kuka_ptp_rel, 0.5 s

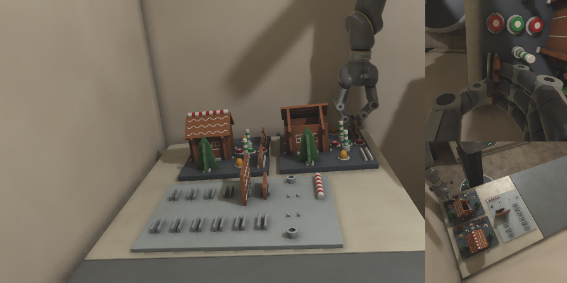R joints 67 38 8 120 -3 21 -63, 324 -398 68, 13 -1 -99, 99 -10 13, 2, tips 0 -15 175, 30 11 178, 0 11 178, -30 11 178. Torso joints 884. Base. Camera 650 856 446, 9 -95 -30, -99 -5 -13

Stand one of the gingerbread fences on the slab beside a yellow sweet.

PTP_REL {A1 -0.38, A2 0.60, A3 -0.34, A4 -0.05, A5 -0.36, A6 -0.16, A7 0.02}
GRIP(0.0)
